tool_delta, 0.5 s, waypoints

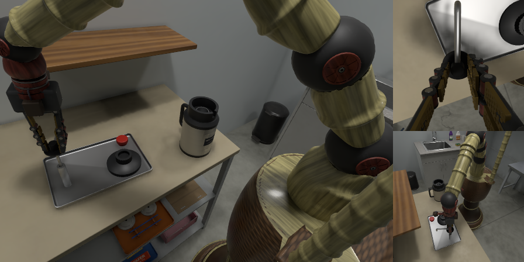R -322 480 431, 0 100 -2, 95 1 30, 30. Base. Camera 1454, 10 65 75, 99 -16 0

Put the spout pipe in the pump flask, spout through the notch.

R500500498500500501483 B500500500
